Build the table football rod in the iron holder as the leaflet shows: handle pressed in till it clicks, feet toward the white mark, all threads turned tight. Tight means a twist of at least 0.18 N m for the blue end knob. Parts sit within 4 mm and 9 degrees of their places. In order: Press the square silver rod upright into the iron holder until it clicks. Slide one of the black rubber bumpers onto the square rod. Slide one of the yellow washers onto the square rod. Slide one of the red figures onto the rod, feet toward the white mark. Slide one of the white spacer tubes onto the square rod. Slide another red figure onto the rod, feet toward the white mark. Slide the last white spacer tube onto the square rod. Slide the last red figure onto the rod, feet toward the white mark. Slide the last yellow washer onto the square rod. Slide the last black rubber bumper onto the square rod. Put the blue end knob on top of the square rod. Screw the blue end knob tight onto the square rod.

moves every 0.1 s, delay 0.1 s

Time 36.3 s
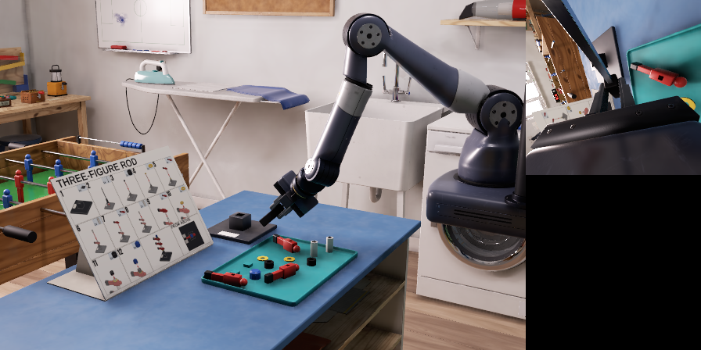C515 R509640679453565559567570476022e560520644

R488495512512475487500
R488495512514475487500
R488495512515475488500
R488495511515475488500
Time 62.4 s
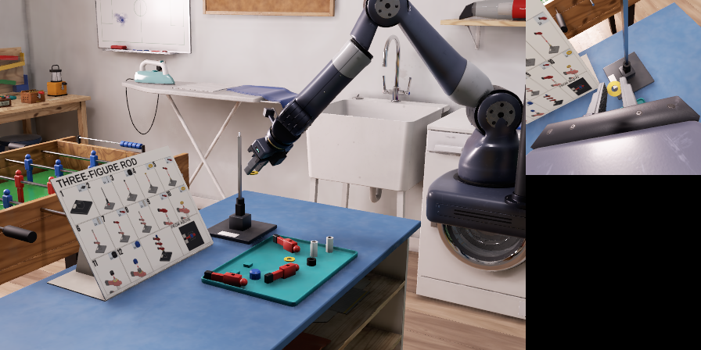C515 R493611687452571552570495571026e573503652

R494462527499502502500
R495468524499501502500
R496473520
R497480515500500502500
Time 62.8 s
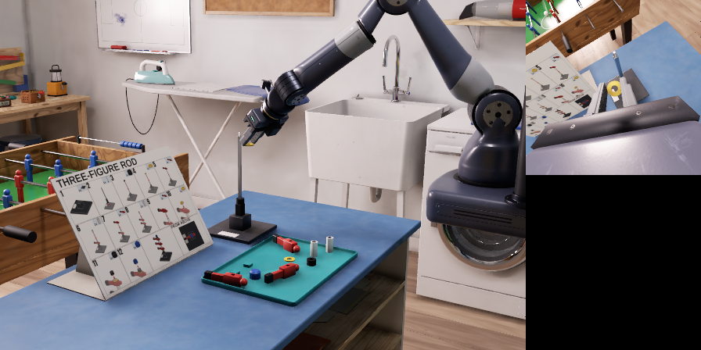C515 R490595699452571552572499569026e580497657

R498485510
R500490507500500501500
R500494504
hold
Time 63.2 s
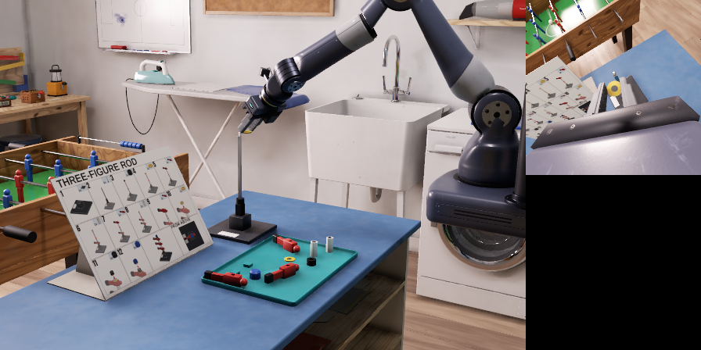C515 R489589704451570551572500569026e582495659

R501499500
R502499500
hold
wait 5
R497499506
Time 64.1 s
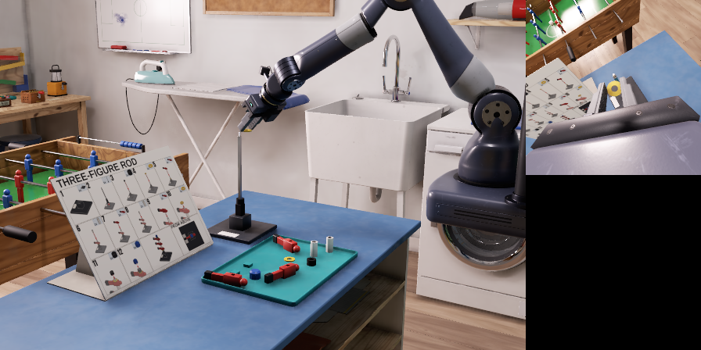C515 R488588704451570551572500569026e583495659

R492499511
R490500514501500499500
R491501514
R494504509
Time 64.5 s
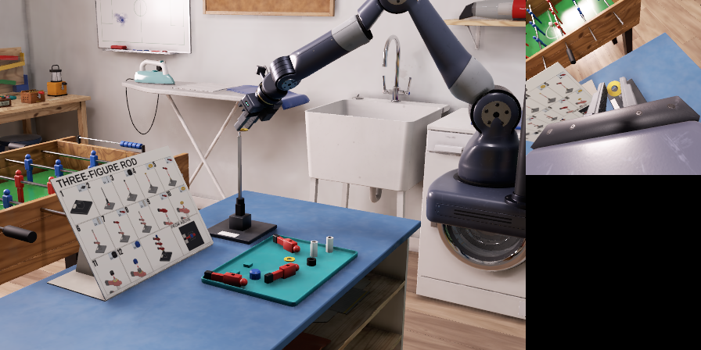C515 R485588708451570552572499569026e580497661

R498506503
R501508501
R502508500
R502507500
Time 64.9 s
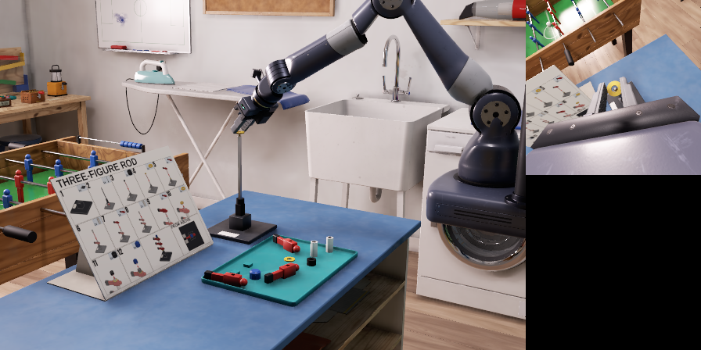C515 R483591710451570552572499569026e578500663

R501505500
hold
R501500500
hold
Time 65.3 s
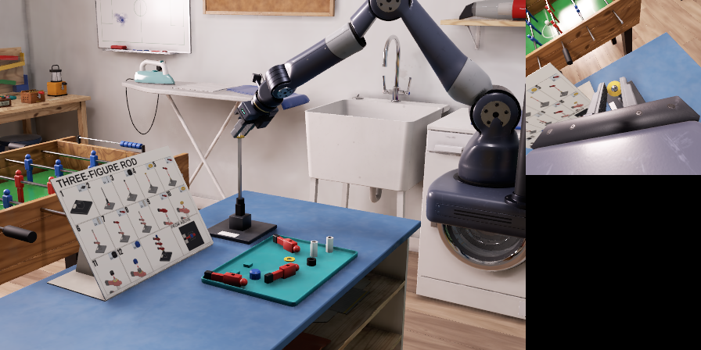C515 R483594710451570552572499569026e577501663

hold
R502500500
R502506500
R501514500
R501521500
R501525500
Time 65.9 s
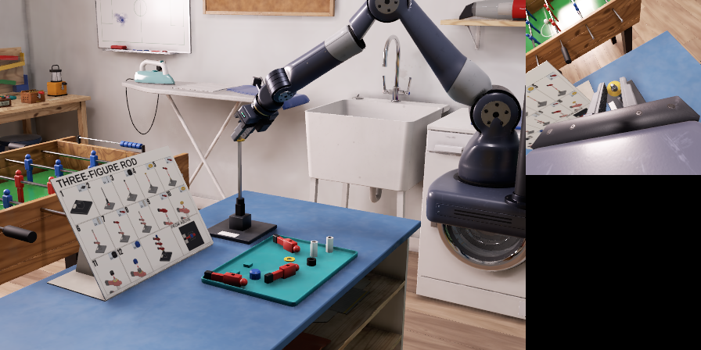C515 R483597710451570552572499569026e575502663

R501527500
R502528500
R502528501
R501527501
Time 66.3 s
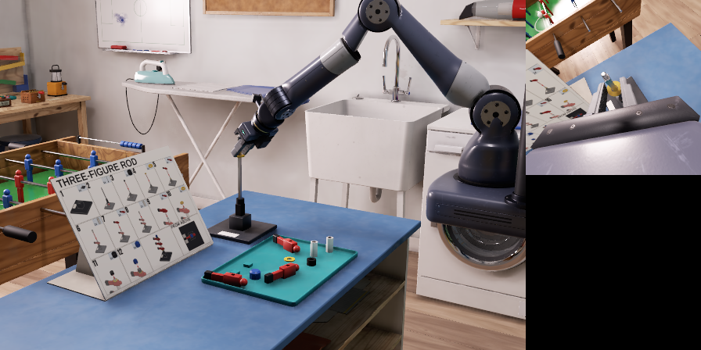C515 R483609710451570552572498569026e570508664

R501527500
R501527500
R501527500
R502527500
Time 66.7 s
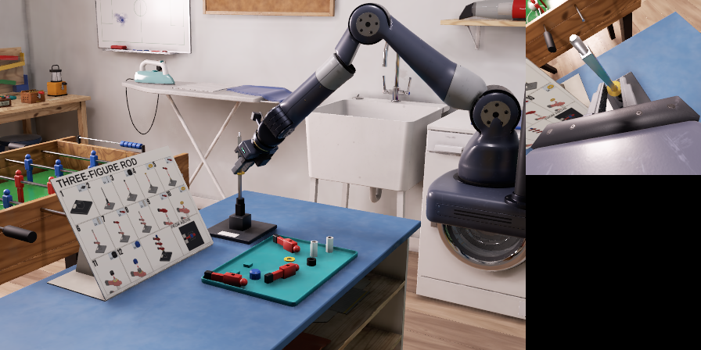C515 R483622711451570552572498569026e565516666

R502526500
R501524500
R501519500
R502514500
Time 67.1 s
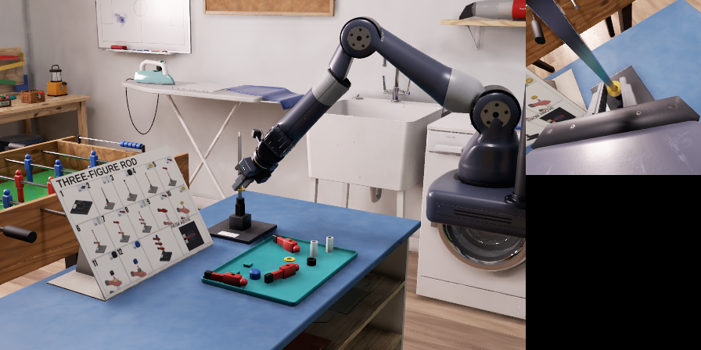C515 R483633711451570552572499569026e561524667

R501508500
R501505500
R501502500
hold
